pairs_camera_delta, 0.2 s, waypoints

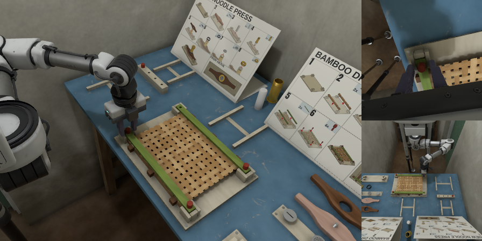R -165 27 915, -7 70 71, 79 -40 46, 32. Base. Camera 739, 7 -70 -71

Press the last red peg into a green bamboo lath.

position x=+2 y=-23 z=-12 rotation rx=-0.6 ry=+0.4 rz=-0.2 | base forward=-1 left=+0 turn_left=+0.0
